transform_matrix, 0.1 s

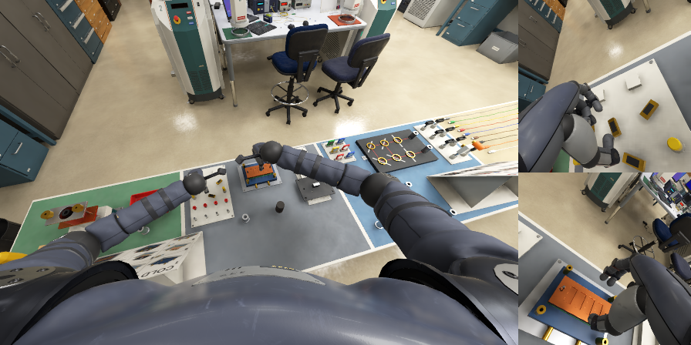R 552 -2 110, 1 0 -100, 97 25 1, 54, tips 15 13 124, 23 83 126, 6 82 126, -10 40 66, -21 39 59. L 482 247 36, 0 0 -100, -88 -47 0, 23, tips 17 -20 106, 17 -73 107, 6 -43 74, -10 -41 66, -21 -39 60. Base. Head 0 59. Camera 118 0 735, 52 0 -85, -1 -100 0
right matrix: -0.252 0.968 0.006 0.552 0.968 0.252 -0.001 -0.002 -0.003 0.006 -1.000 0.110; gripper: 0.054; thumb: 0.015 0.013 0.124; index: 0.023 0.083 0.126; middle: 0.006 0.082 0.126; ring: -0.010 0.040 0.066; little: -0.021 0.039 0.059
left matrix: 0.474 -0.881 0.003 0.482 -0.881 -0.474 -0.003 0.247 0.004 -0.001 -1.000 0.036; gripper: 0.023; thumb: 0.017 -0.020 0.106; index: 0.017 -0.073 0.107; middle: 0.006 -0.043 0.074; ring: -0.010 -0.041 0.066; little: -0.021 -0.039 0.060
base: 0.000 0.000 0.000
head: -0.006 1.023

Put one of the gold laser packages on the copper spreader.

right matrix: -0.252 0.968 0.006 0.552 0.968 0.252 -0.001 -0.002 -0.002 0.006 -1.000 0.110; gripper: 0.046; thumb: 0.015 0.016 0.124; index: 0.023 0.079 0.126; middle: 0.006 0.076 0.126; ring: -0.011 0.040 0.066; little: -0.021 0.039 0.060
left matrix: 0.466 -0.885 0.002 0.482 -0.885 -0.466 -0.003 0.247 0.004 -0.001 -1.000 0.021; index: 0.017 -0.073 0.108
